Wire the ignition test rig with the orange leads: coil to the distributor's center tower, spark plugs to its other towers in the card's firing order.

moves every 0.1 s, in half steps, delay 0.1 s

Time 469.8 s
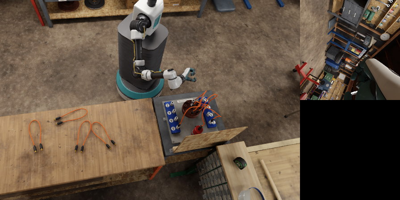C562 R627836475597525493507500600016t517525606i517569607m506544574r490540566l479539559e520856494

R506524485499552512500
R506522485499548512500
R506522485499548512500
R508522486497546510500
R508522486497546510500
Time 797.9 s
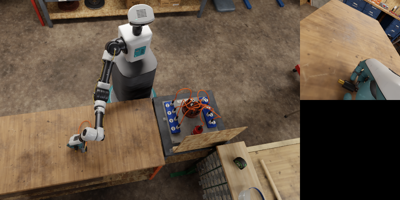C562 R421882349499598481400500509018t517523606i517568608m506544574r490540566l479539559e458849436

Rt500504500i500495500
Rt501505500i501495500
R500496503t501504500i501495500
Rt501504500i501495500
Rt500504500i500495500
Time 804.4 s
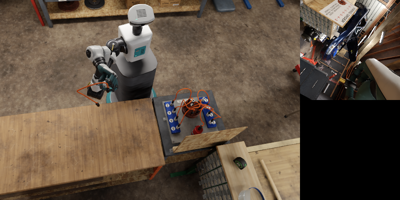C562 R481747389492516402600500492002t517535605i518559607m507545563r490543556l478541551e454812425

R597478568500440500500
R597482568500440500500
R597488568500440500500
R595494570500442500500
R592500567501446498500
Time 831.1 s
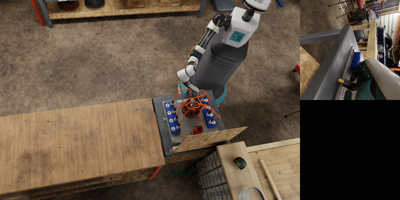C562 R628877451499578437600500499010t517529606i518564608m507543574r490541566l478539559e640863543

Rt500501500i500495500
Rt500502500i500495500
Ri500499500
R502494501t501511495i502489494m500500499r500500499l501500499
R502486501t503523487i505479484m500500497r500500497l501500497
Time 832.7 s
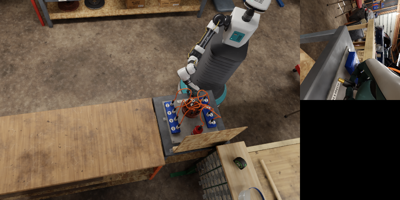C562 R628869450500576435600498497001t518535605i518560608m507544564r490541557l479541552e638861543

R495418476467520484500i507470475m500501499r500501499l500501499
R493422475464522481500
R494430474463522480500
R494436474463522483500r500502499
R494446474463524483500
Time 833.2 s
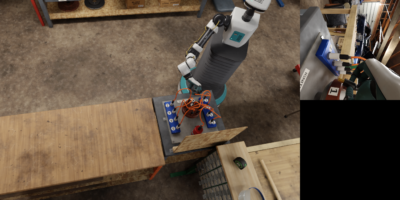C562 R626851444496556418597482483002t518535605i518560608m507545563r490542556l478542551e634862548

R494454474463524483500
R497460473463522483500
R497466473463522483500
R497478473463522483500
R496488475466520485500
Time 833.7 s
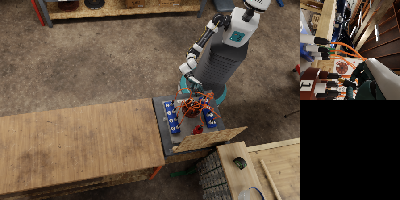C562 R624839436485529406588460473002t518535605i518560608m507545563r490543556l478542551e638867552

R499500482475516490500
R500510493486510495500
R503512500
hold
hold
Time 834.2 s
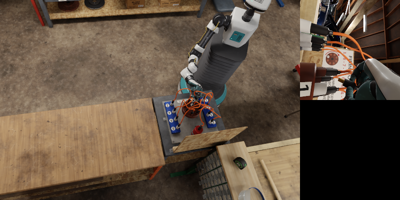C562 R622839432475514404581448472002t518535605i518560608m507545563r490543556l478542551e643871553

hold
R502496501505498506500
R502496501509498514500
R503496500513498522500
R504498501518498526500
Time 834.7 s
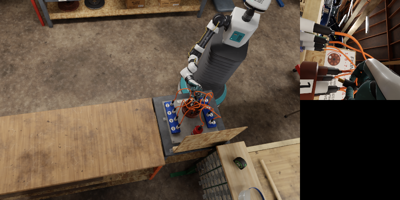C562 R622840432475515404583453471002t518535605i518560608m507545563r490543556l478542551e642870552

R504496501520498527500
R502496501519498529500
R502496501519498529500
R504498501519498529500
R504500501519498529500
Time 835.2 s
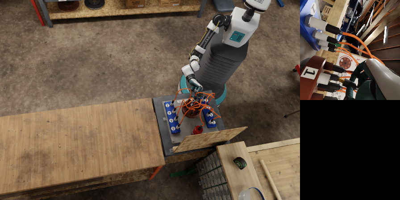C562 R622840432472524407592479467002t518535605i518560608m507545563r490543556l478542551e643867547

R504502501517498525500
R504506501511498515500
R502508501507498508500
R502506501
hold
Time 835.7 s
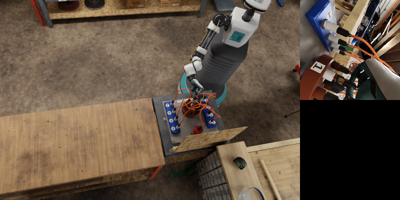C562 R622843432469530410595500468002t518535605i518560608m507545563r490543556l478542551e645864542

hold
hold
R503502502499500502500
R503506502499502504500
R503510502
R504508501
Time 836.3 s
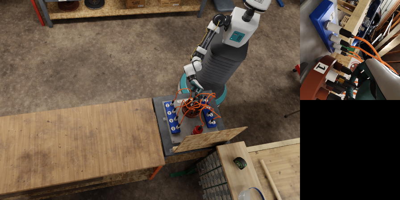C562 R622844432469530410595501467002t518535605i518560608m507545563r490543556l478542551e646865542

R502510501
R502508501
hold
hold
hold
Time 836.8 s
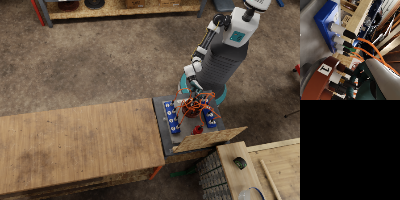C562 R622846432468529410594501467002t517536605i518560608m507545563r490543556l478542551e647866543

R502510501
R500516500
R500520500503500500500
R500522500t506527480
hold
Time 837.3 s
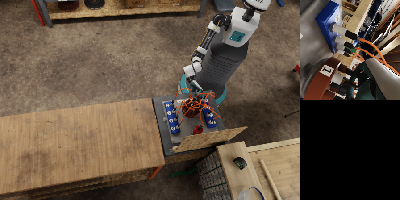C562 R622847432468530410594501467002t517536605i518560607m507545563r490543556l478542551e647866544

hold
hold
R497522500504500501500
R496530499
R496534499506500499500
R496538499
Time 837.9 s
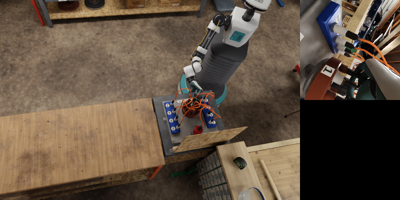C562 R622848432468530410594501467002t516536605i518560607m507545563r490543556l478542551e646866544

hold
hold
hold
hold
R500516500
R503506500500500500500
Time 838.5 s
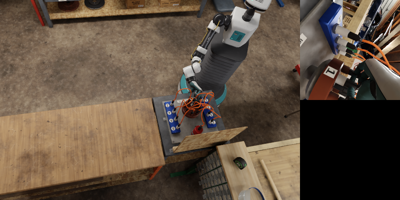C562 R622850432469531410594501467001t515537604i518561607m507545563r490543556l478542551e646866544

R504494501
R505484504497500500500
R505482504
R505484504496500502500
Rt504527479i507470476
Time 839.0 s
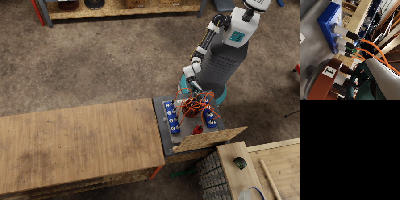C562 R622849432469531410594500467002t518536605i519561607m507545563r490543556l478542551e646867544

hold
hold
R503490502t501515491i503482490
R504496501t500499500i500499500
Rt500498500i500502500
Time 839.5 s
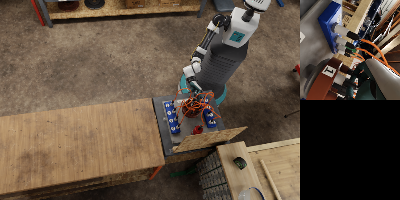C562 R622848432469529410594500467002t518536605i519560608m507545563r490543556l478542551e646867545

R506498502t500496501i499504499
R509498509t499491500i499508499m500499503r500499502l500499501
R511496518t498490501m500499506r500496504l501498505
R512488531t499493500i499504500m500498507r500499505l500499504
R515482541t499499500m500499507r500499503l501498504
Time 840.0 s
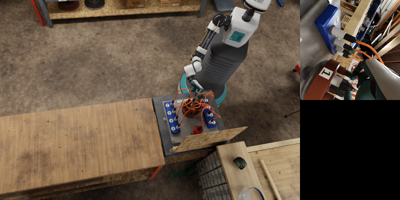C562 R624847435468529410594500467017t517524606i518569607m507544569r490541559l478540554e647868546

R515480543t500501500i500499501r500501504l500499504
R515480541m499501503l501499504
R511486525r500501503l500501503
Rm500500501r500500502l500500502
Rl500500501
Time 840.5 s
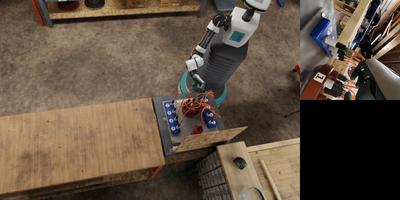C562 R626843443468529410594500467016t517525606i518568608m506544574r490542564l478539559e646871551

Rr500499501
Rr500499501
R503492517
R500488544
R497484575
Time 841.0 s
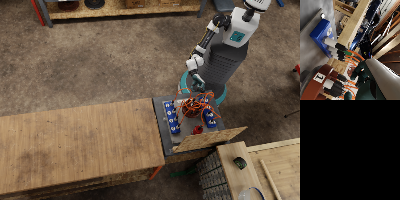C562 R626843445468529410594500467016t517525606i518568608m506543574r490540566l478539560e646871552

R494478600
R496476604
R498480590
R504486560
R504492528
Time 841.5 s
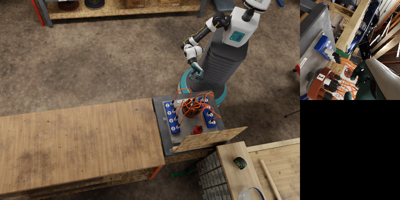C562 R625838469468529410594500467016t517525606i518568608m506543574r490540566l478539560e626870580

hold
hold
hold
hold
hold
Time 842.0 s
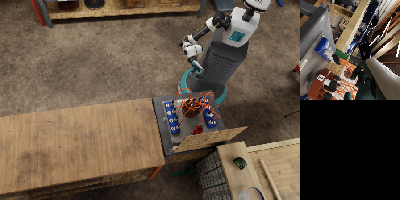C562 R625838469469529410594500467016t517525606i518568608m506543574r490540566l478539560e625870581

hold
hold
hold
hold
hold
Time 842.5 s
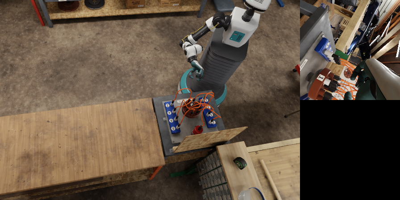C562 R625838469469529410594500467016t517525606i518568608m506543574r490540566l478539560e625870581

hold
hold
hold
hold
hold
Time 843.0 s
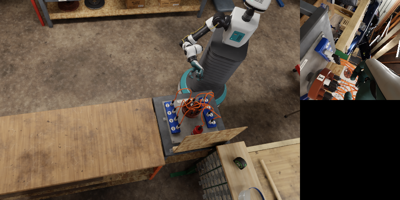C562 R625838469469529410594500467016t517525606i518568608m506543574r490540566l478539560e625870581

done
